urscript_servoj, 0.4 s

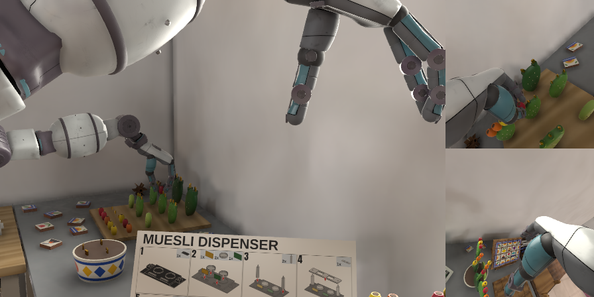R joints 71 69 -32 92 47 -91 42, 697 -651 560, 8 -6 -99, 80 -59 10, 119, tips 21 -14 152, 30 130 154, 6 130 155. L joints 37 42 -8 70 49 -61 -16, 758 590 117, 0 4 -100, -99 10 0, 11, tips 22 -42 154, 34 -75 155, 9 -70 155. Torso joints 558. Camera 363 -1115 629, 34 92 -21, 94 -35 1
servoj([1.2341, 1.1968, -0.5512, 1.6026, 0.8199, -1.5909, 0.7338]) # right
rq_move(0) # right
set_thumb([0.021, -0.014, 0.152]) # right
set_index([0.030, 0.130, 0.154]) # right
set_middle([0.006, 0.130, 0.155]) # right
servoj([0.6465, 0.7415, -0.1459, 1.2195, 0.8491, -1.0652, -0.2712]) # left
rq_move(232) # left
set_thumb([0.022, -0.042, 0.154]) # left
set_index([0.034, -0.075, 0.155]) # left
set_middle([0.009, -0.070, 0.155]) # left
set_torso([0.558])

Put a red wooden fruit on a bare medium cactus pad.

servoj([0.6481, 0.7458, -0.1449, 1.2293, 0.8491, -1.0749, -0.2650]) # left
rq_move(207) # left
set_thumb([0.022, -0.035, 0.154]) # left
set_index([0.034, -0.083, 0.155]) # left
set_middle([0.009, -0.080, 0.155]) # left
